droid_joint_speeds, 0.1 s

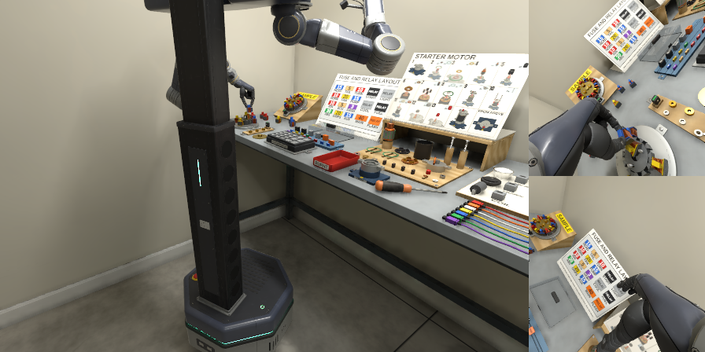R joints 73 77 -49 103 70 -98 17, 462 -372 1237, 0 0 -100, 100 0 0, 96, tips 15 -12 123, 21 106 124, 4 106 125, -13 107 122, -28 104 102. L joints 66 32 -64 97 56 -76 -38, 486 219 979, 6 -5 -100, -71 70 -8, 3, tips 15 -34 124, 16 -58 126, 6 -44 64, -9 -41 57, -21 -41 52. Torso joints 700. Base. Camera -862 -655 1267, 79 46 -40, 50 -87 -1

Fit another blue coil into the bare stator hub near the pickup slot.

[0.00, 0.00, 0.00, -0.01, 0.00, 0.00, -0.01, 0.00, 0.000, 0.000, 0.000, 0.000, 0.000, 0.000, 0.000, 0.000, 0.000, 0.000, 0.000, 0.000, 0.000, 0.000, 0.000, 0.45, 0.02, 0.08, -0.24, 0.42, -0.34, -0.88, 1.00, 0.000, 0.000, 0.000, 0.000, 0.000, 0.000, 0.000, 0.000, 0.000, 0.000, 0.000, 0.000, 0.000, 0.000, 0.000, 0.000, 0.000, 0.000, 0.00]
